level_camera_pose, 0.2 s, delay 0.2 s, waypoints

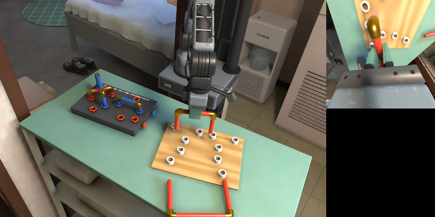R 122 616 681, 0 100 0, -12 0 -99, 14. Base. Camera 1623, 2 66 75, 100 -3 0
R530654420500600500488500401014 B500500500

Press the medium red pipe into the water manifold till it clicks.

R516654428500600499517499402000 B501500500
